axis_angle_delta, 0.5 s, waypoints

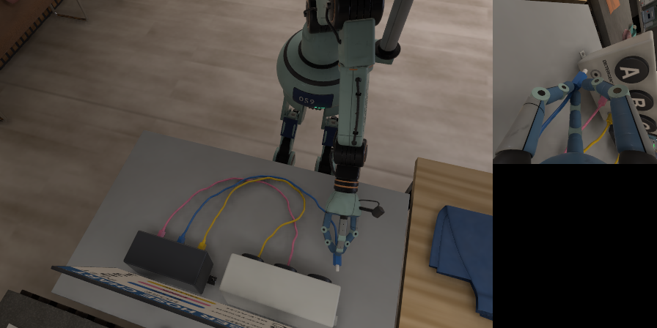R 626 180 928, 81 10 -58, 39 -83 40, 12, tips 0 -10 148, 18 11 146, -9 6 148. Base. Camera 966 104 1864, -48 -21 -85, -30 95 -7

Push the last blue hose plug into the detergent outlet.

position: 4.0 -3.0 -1.9; rotation: -0.03 -0.02 -1.00 10.5; gripper: 0.0; thumb: 0.0 1.1 -0.5; index: 0.0 0.0 0.0; middle: 1.2 -1.6 -1.0
base: 0.0 0.0 0.0
